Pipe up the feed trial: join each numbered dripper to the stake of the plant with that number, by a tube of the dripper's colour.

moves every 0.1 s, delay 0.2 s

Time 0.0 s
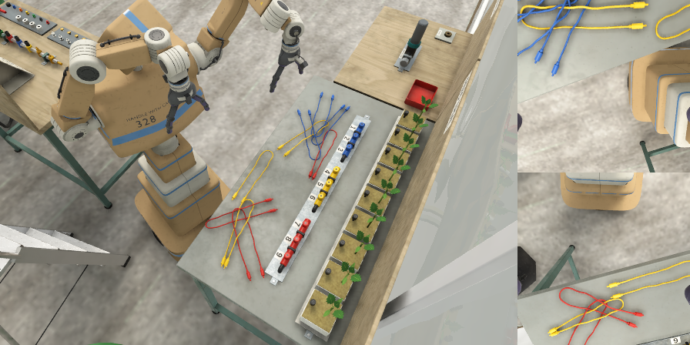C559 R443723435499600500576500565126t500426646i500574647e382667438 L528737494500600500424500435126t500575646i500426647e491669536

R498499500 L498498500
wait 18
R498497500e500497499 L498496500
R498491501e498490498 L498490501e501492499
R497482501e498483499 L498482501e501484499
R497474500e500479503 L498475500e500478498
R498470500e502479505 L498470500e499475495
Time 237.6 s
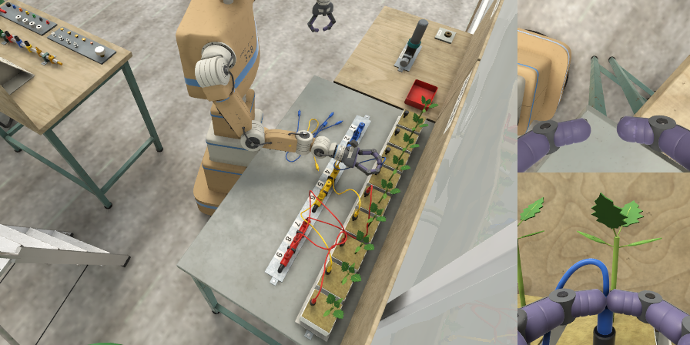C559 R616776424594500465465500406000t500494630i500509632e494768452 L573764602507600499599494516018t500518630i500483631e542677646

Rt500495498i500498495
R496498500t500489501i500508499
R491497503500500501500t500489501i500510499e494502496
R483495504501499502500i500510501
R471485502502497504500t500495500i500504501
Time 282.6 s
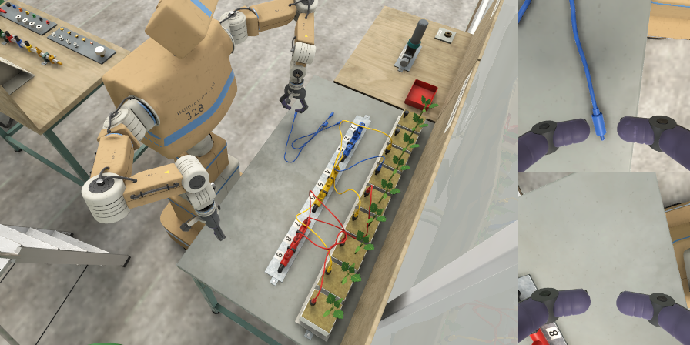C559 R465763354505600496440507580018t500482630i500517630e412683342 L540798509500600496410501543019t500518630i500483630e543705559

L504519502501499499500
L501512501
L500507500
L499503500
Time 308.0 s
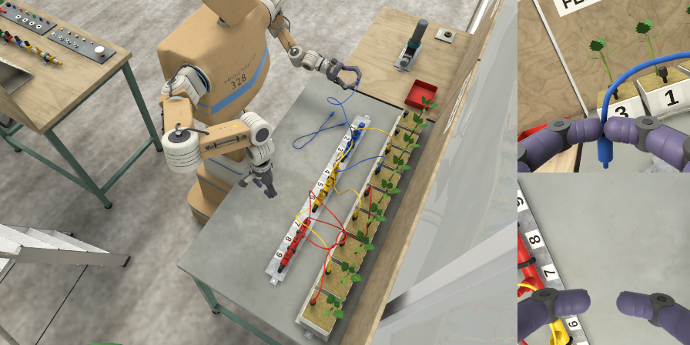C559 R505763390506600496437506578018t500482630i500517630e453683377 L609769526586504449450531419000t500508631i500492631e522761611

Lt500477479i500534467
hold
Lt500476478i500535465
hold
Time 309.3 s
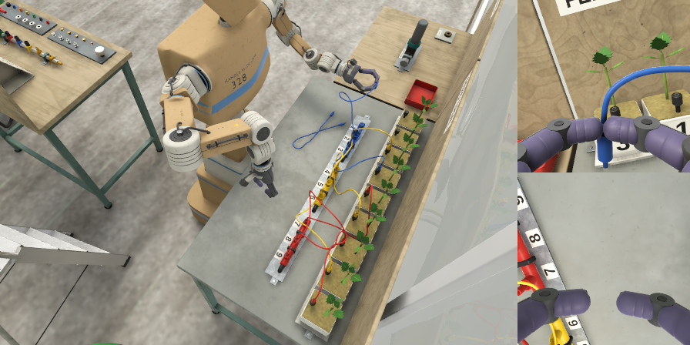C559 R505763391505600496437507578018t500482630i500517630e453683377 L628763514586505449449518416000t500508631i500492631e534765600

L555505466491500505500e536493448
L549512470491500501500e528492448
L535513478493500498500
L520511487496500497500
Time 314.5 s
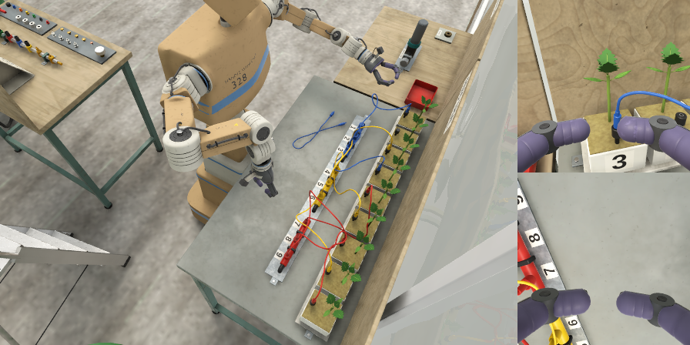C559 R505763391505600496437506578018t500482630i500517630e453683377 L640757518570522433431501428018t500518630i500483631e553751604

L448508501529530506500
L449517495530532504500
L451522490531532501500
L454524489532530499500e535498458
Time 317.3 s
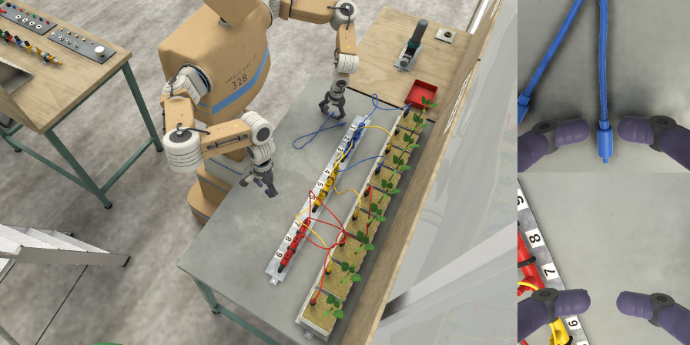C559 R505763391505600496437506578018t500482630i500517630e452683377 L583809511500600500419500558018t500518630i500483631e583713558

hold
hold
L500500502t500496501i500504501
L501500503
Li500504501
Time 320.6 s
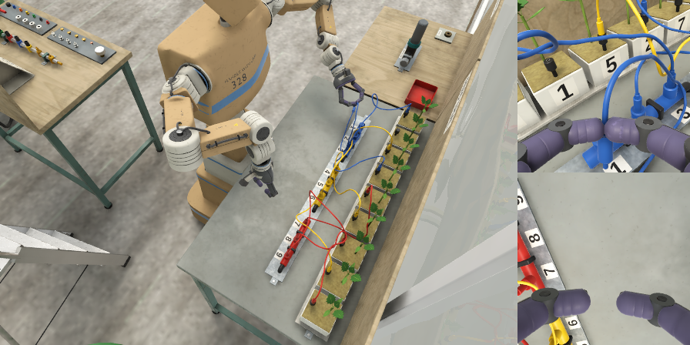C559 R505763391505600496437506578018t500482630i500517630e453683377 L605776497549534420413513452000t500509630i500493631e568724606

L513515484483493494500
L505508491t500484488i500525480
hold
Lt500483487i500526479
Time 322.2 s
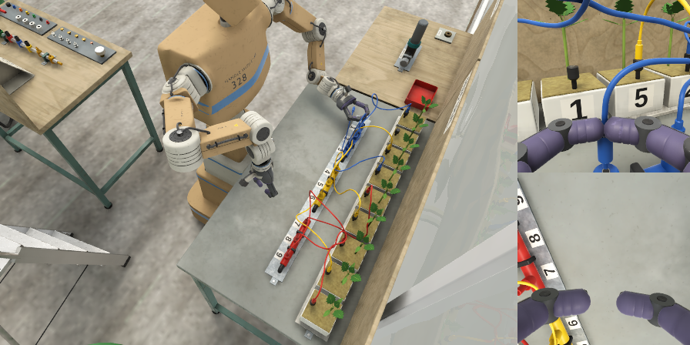C559 R505763391505600496437506578018t500482630i500517630e453683377 L614787490563502422422500437000t500508630i500493631e562751587

L501502499t500478481i500533469
L500503501
L498504502t500477480i500533467
L497507503
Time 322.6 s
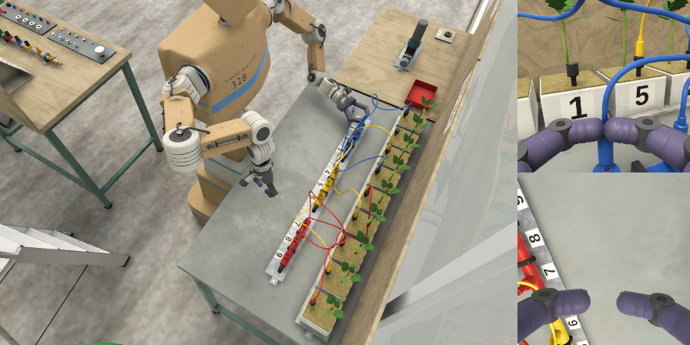C559 R505763391505600496437506578018t500482630i500517630e453683377 L615789489563502422422500437000t500508630i500493631e562752585

L497510503i500534466
L496514504t500476479i500535465
L495517504
Lt500475478i500535464
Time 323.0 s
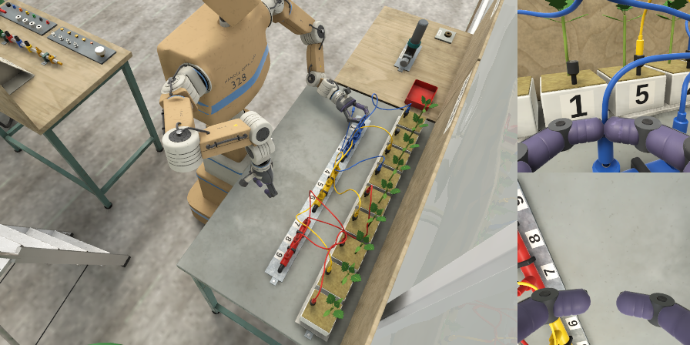C559 R505763391506600496437506578018t500482630i500517630e453683377 L614789490563501423423500437000t500508630i500493631e561753585

L497512503t500475477i500536462
L499507502
L500503501t500474476i500537460e504497500
L500500500e505496500
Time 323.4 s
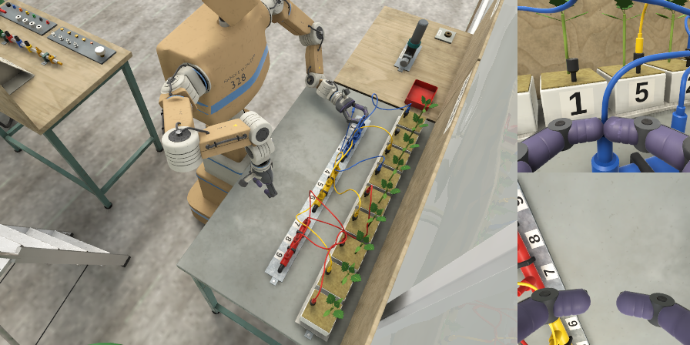C559 R505763391506600496437506578018t500482630i500517630e453683377 L614791490563500423423500437000t500508630i500493631e560755584

L501498500
hold
L500497501
hold
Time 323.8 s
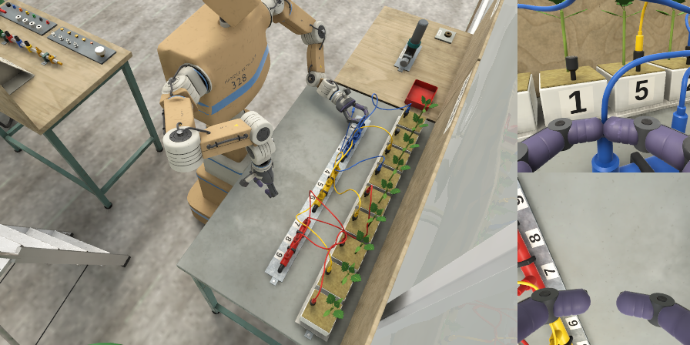C559 R505763391505600496437506578018t500482630i500517630e453683377 L614791490563503422422500437000t500508630i500493631e562753585

hold
L500498501
Lt500482484i500528474
Lt500498496i500508492
L499498502t500509500i500492499
L495497507501500500500t500510500i500489500
L490494515503502502500t500510501i500487501
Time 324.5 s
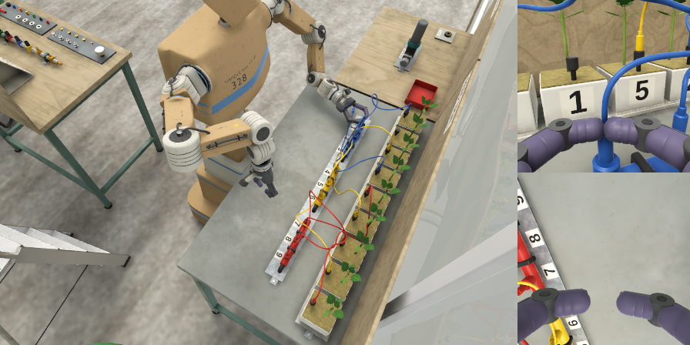C559 R505763391505600496437506578018t500482630i500517630e453683377 L614790490563503422422500437000t500509630i500493631e562753585

L487485527507506505500t500504500i500493501
L486474538512512506500i500498500
L485465543520519502500t500498500i500501500
L483461541526524497500
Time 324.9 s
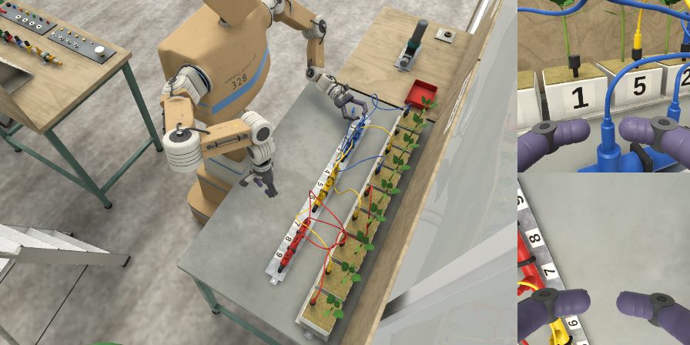C559 R505763391505600496437506578018t500482630i500517630e453683377 L611788495561508421421500439021t500519630i500482631e563748593

L477462537530528488500
L471468532530531481500
L468473527531533477500
L467478524532534475500
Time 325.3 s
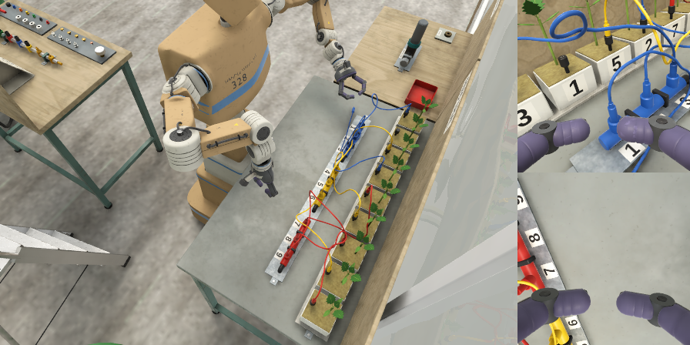C559 R505763391505600496437506578018t500482630i500517630e453683377 L604774511537534414407520468018t500517630i500483631e562719616

L467484522533535475500
L469490521534536476500
L471494519534537478500
L472497518535538480500
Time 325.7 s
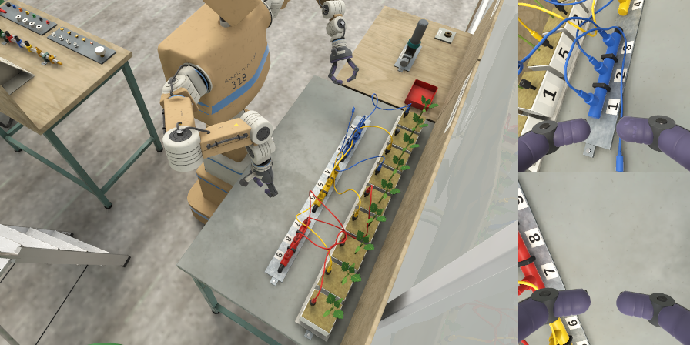C559 R505763391505600496437506578018t500482630i500517630e453683377 L590766522515562423419552526018t500517630i500483631e555707624

L472499518536540483500e542488456
L473501517535540487500e543477446
L474502516534539491500e539466439
L477502514531535495500e530461437
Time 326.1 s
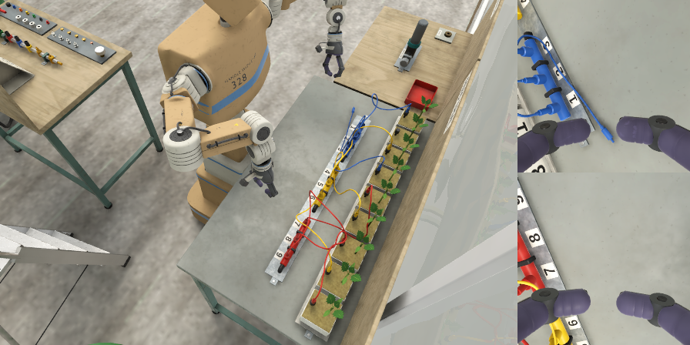C559 R505763391505600496437506578018t500482630i500517630e453683377 L579766530504589454463544582018t500517630i500483631e565705614

L483502511524527498500e519466449
L489501508516517499500e510477463
L494500505508508500500e505489482
hold
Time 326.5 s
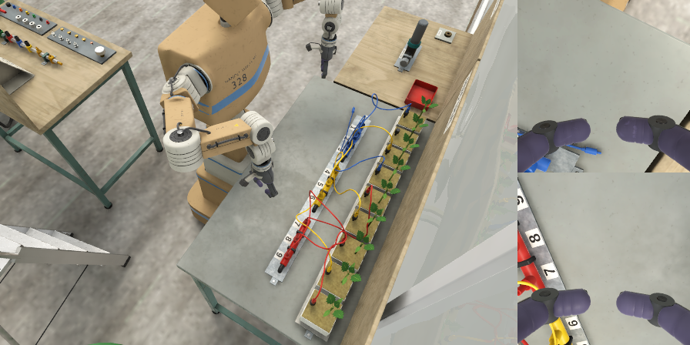C559 R505763391505600496437506578018t500482630i500517630e453683377 L570768536500600493511507599018t500517630i500483631e577691592

hold
hold
hold
L499499500500501500500
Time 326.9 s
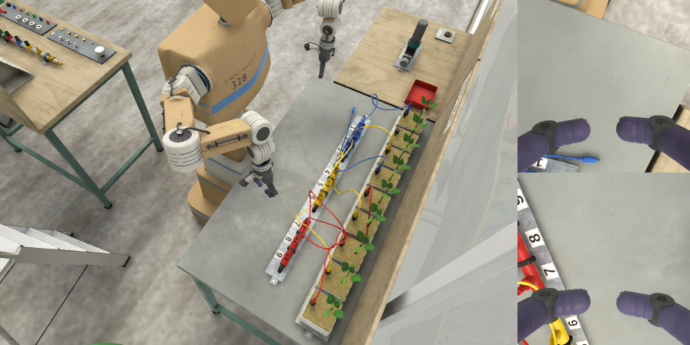C559 R505763391505600496437506578018t500482630i500517630e453683377 L568768537500600500518500598018t500517630i500483631e578688588

L502500499500498500500
L506501497500492500500e500496496
L514505492500482500500e500490491
L524509486500471500500e500484483
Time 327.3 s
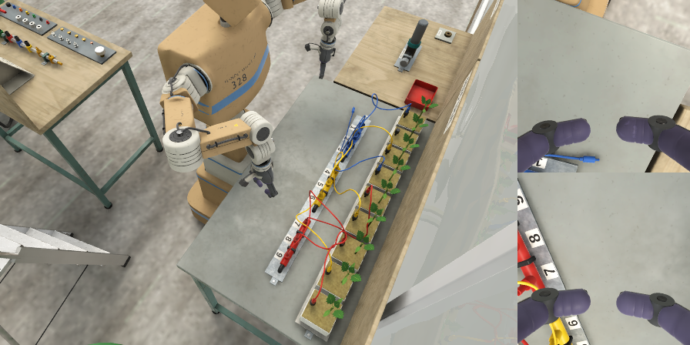C559 R505763391505600496437506578018t500482630i500517630e453683377 L569769537499600500516500599018t500517630i500483631e578688587

L533512483500462500500e501485478
L539513481500456499500e504496475
L541515480500454499500e507508474
L541516479500453499500
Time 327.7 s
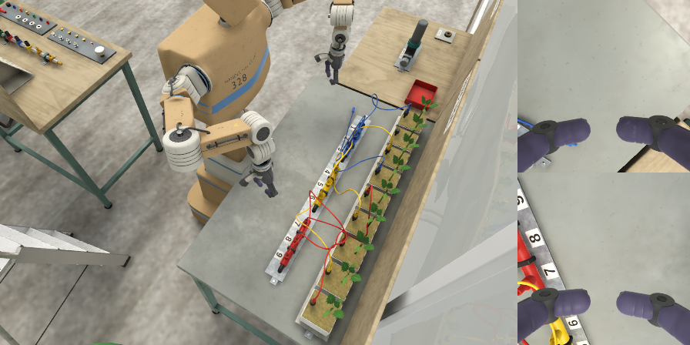C559 R505763391505600496437507578018t500482630i500517630e453683377 L580773531499600500474499596018t500517630i500483631e578683581

L540517479500454499500
L539519479499454498500
L536525480499457498500
L531532484500463499500
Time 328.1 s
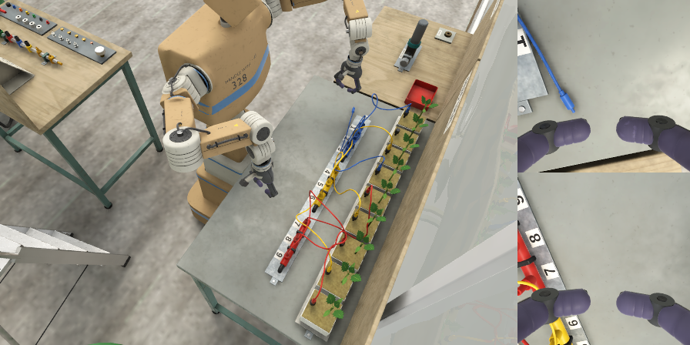C559 R505763391505600496437507578018t500482630i500517630e452683377 L597780523499600501420499560018t500517630i500483631e581687570

L521533489500474499500
L509526495499487499500
L502516499499495499500
L499506501
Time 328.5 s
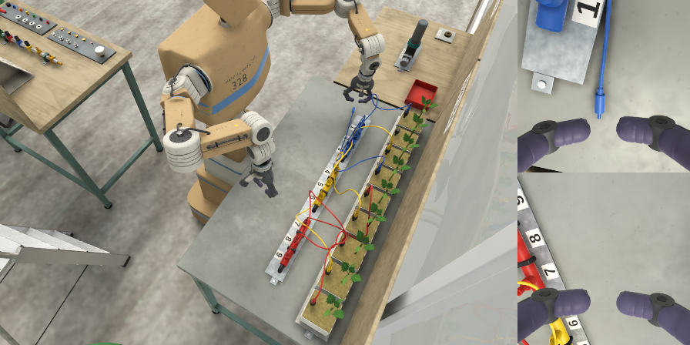C559 R505763391505600496437506578018t500482630i500517630e452683377 L609793516499600501402499519018t500517630i500483631e583698558

hold
hold
hold
L499505501
L499513501
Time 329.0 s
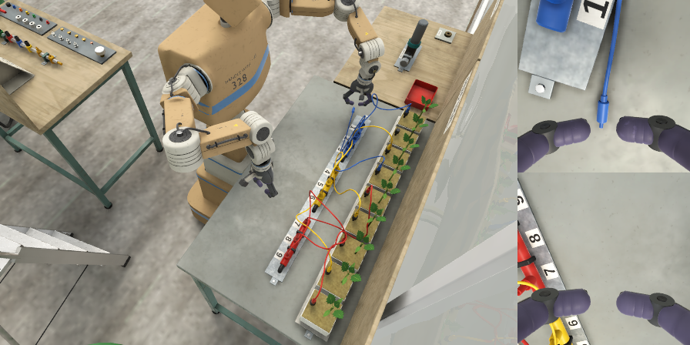C559 R505763391505600496437506578018t500482630i500517630e452683377 L609796516500600500401500517018t500517630i500483631e583701557

L498523502
L498530502
L498527502
L499518501
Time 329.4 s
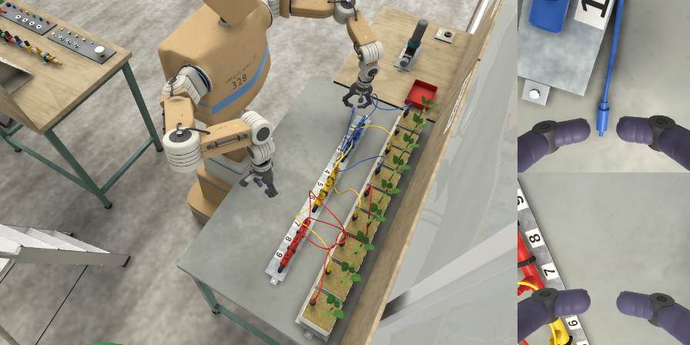C559 R505763391505600496437506578018t500482630i500517630e452683377 L609801516500600500401500517018t500517630i500483631e583705556

L499511501
L499507501
L499503501
hold
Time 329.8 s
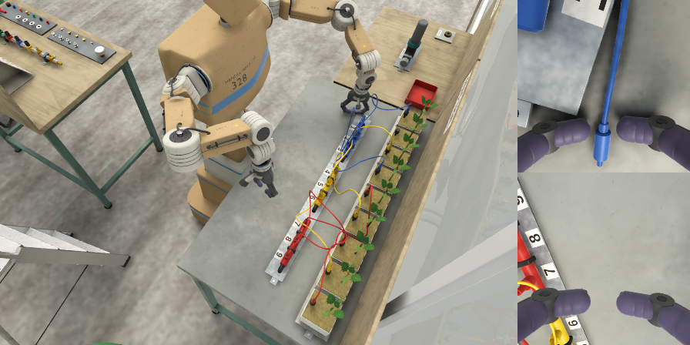C559 R505763391505600496437506578018t500482630i500517630e452683377 L609810517500600500401500517018t500517630i500483631e583711555

hold
L499500502t500497501i500504501
L499500503
Lt500497501i500504501
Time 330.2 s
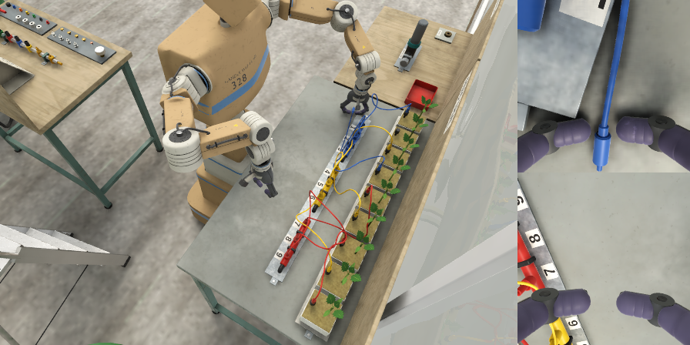C559 R505763391506600496437506578018t500482630i500517630e452683377 L609811517500600500401500517017t500517629i500483630e582711554

Lt500497500i500505500
Lt500497500
Lt500497500i500505500
Lt500497498i500506497
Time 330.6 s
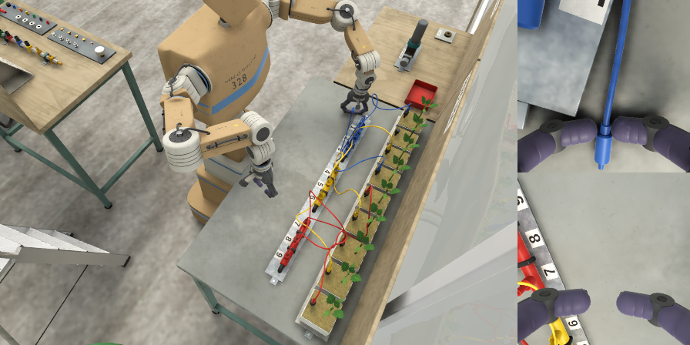C559 R505763391505600496437506578018t500482630i500517630e452683377 L609811517500600500401500517008t500513630i500488630e583711555

Lt500488491i500521485
Lt500479483i500531471
Lt500476480i500534466
Li500533468
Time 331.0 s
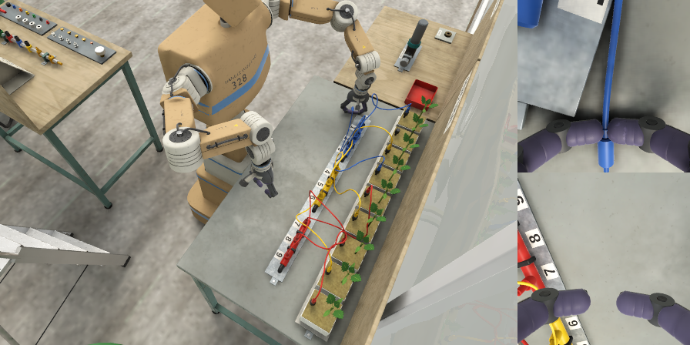C559 R505763391505600496437506578018t500482630i500517630e452683377 L609811517500600500401500517000t500510628i500493628e583712555

L499499501t500478483i500532470
Lt500480485i500531473
Lt500481487i500530476
L499498501t500483489i500528479
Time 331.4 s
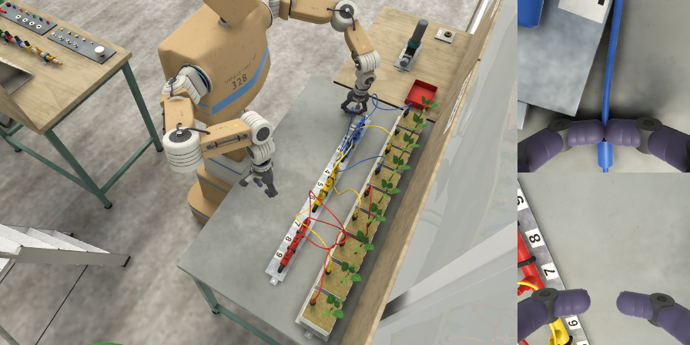C559 R505763391505600496437506578018t500482630i500517630e452683377 L609811517500600500401500517000t500508627i500493628e583712555

L499496501t500485490i500525481
L499490502t500486491i500523484
L499481501t500488492i500520486
L499463500499500500500t500490494i500517489
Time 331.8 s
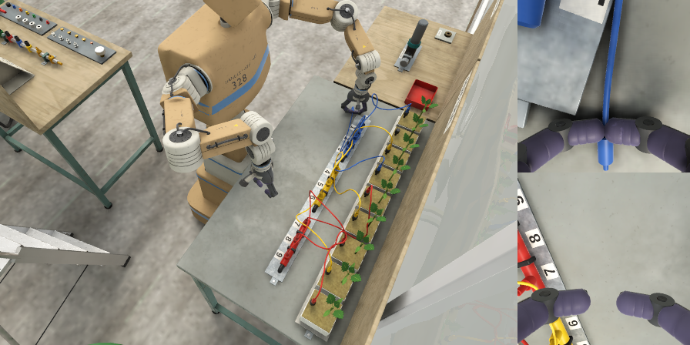C559 R505763391505600496437506578018t500482630i500517630e452683377 L609810517500600500401500517000t500508628i500493629e583711555

L500447500498499499500t500492496i500514492
L501435498496498499500t500494497i500510494
L503431496494497499500t500494497i500509495
L505429494490495498500i500510494
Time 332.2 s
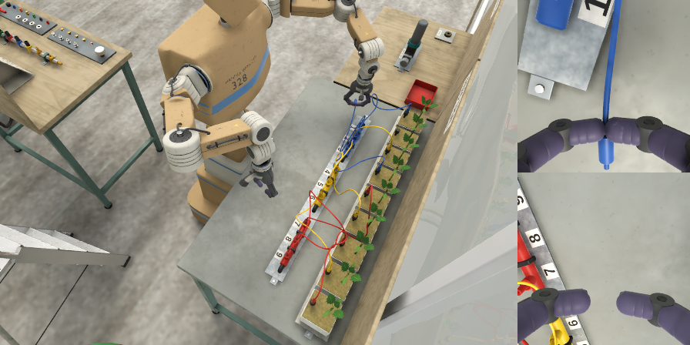C559 R505763391505600496437506578018t500482630i500517630e452683377 L610794517501600498401502516000t500509630i500493630e583703560

L506431491486494497500t500493496i500511493
L510434487481491497500
L514438482475489496500t500492495i500513492e493487534
L519447476467486496500
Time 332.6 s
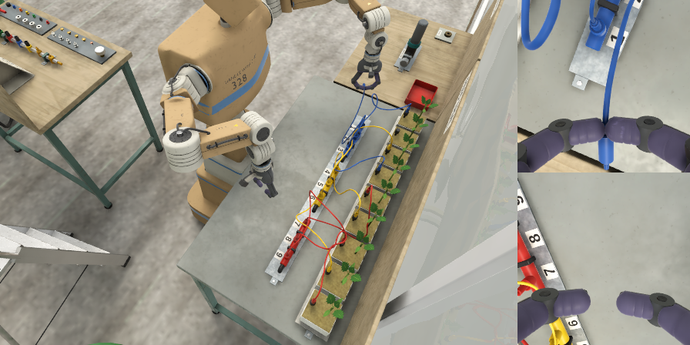C559 R505763391505600496437506578018t500482630i500517630e452683377 L613766513506598482401508508000t500509630i500493631e582691570

L521457471461484496500t500491494i500514491
L523468468460483495500e497546537
L523478467462484494500t500490494i500515490e498562523
L528491465464482492500t500489493i500516489e496564513
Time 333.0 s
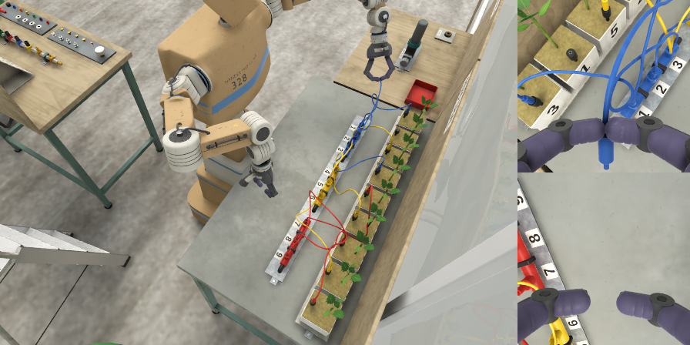C559 R505763391505600496437506578018t500482630i500517630e452683377 L621745501519579442402511483000t500509630i500493631e579691586

L531505459463479489500e495563500
L530519455464478487500i500518488
L528537458467481488500t500488492i500518487
L524550468473485489500
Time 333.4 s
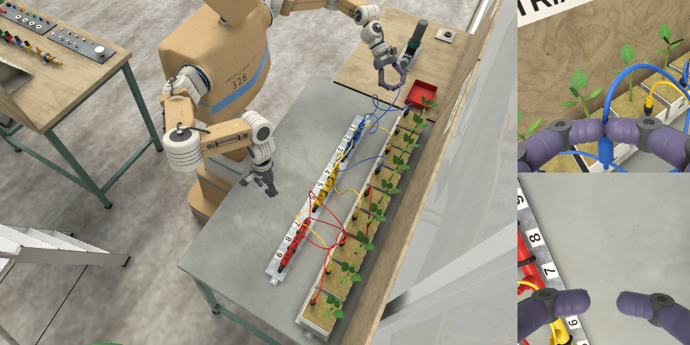C559 R505763391506600496437507578018t500482630i500517630e452683377 L634742484545539420412507454000t500509630i500493631e578714592

L518559476479489489500t500487491i500520486
L510552485486494491500
L502538492492497494500t500486490i500521484
L499522497
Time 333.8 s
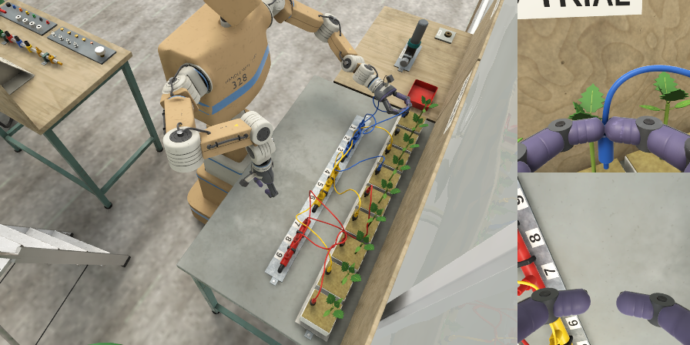C559 R505763391505600496437506578018t500482630i500517630e452683377 L644760472562505422422500438000t500509630i500493631e573740577

Lt500485490i500523483
hold
Lt500484489i500524482
Lt500484488i500525481
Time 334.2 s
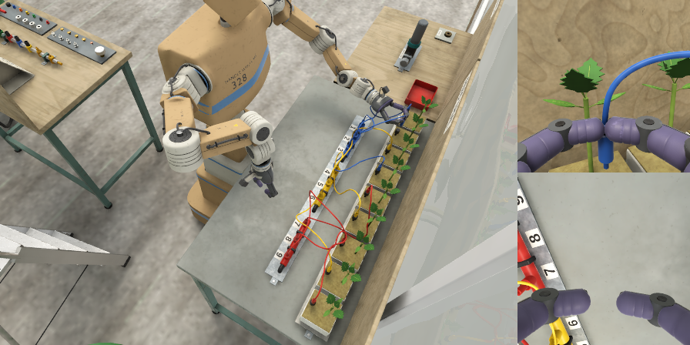C559 R505763391506600496437507578018t500482630i500517630e452683377 L645768471563499423423500437000t500509630i500493631e569749568

Lt500483488i500525480
L498500501t500483487i500526479
L497504502
L497509504t500482486i500527477e499502495
L497511503
L498509502t500481485i500528476
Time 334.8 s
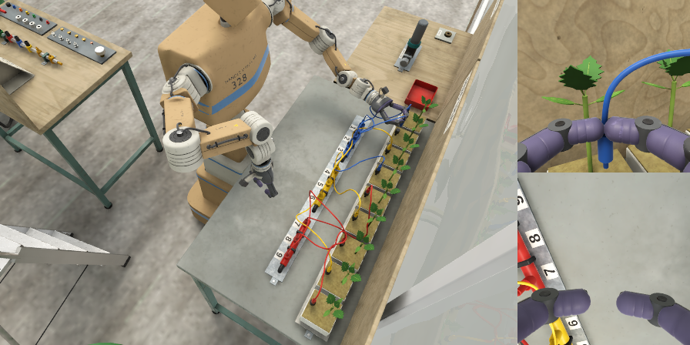C559 R505763391505600496437506578018t500482630i500517630e452683377 L644769471563499423423500437000t500509630i500493631e568749567

L499506500
L501504500i500529474
L500502499t500480484i500530474
L500502499
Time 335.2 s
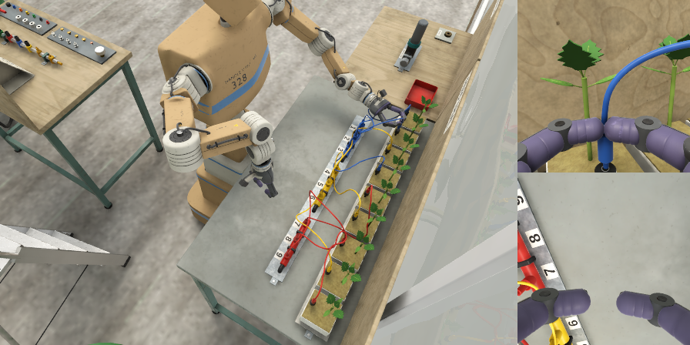C559 R505763391505600496437506578018t500482630i500517630e452683377 L644773471563499423423500437000t500508630i500493631e567750566

L499503500t500479483i500531472
L499505501
L499508502t500479482i500532471
L498512503
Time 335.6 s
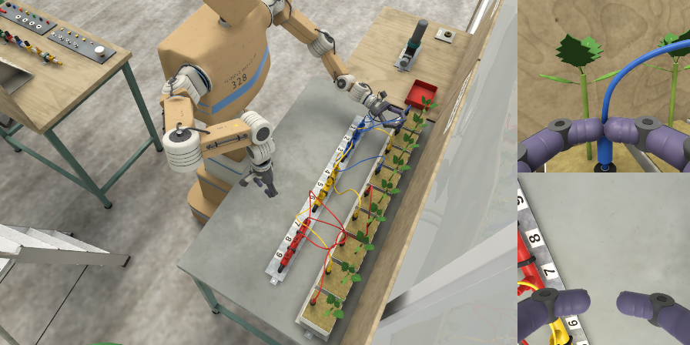C559 R505763391505600496437506578018t500482630i500517630e452683377 L644774470563498423423500437000t500508630i500492631e567751564

L498518503t500478481i500533469
L498523503
L498523504t500477480i500534467
L498518503
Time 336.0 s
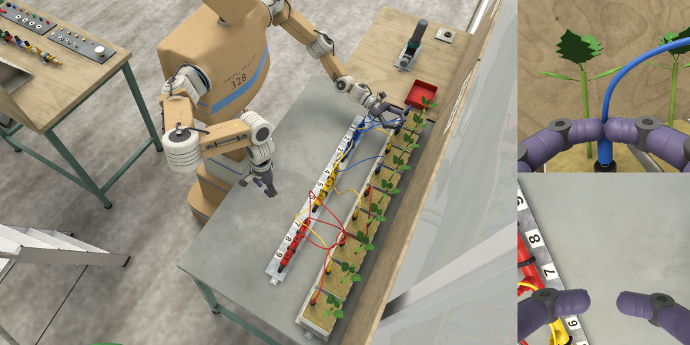C559 R505763391506600496437507578018t500482630i500517630e453683377 L644775470563497423423500437000t500508630i500493631e566752562

L498512502
L499505502t500476479i500535465
L499501501
L499498501t500475477i500536463
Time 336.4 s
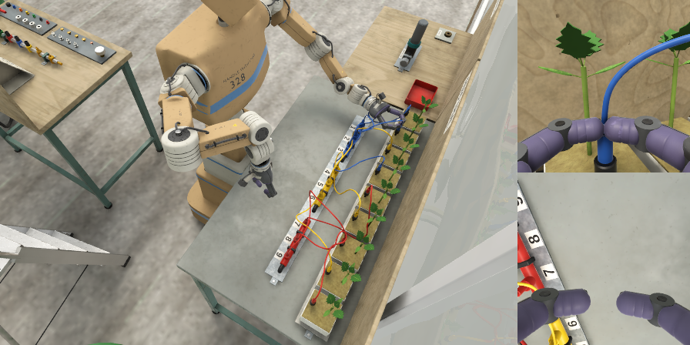C559 R505763391506600496437506578018t500482630i500517630e453683377 L644776471564497423423500436000t500508630i500493631e566752561

L499497501
Li500536462
hold
Lt500474476i500537460
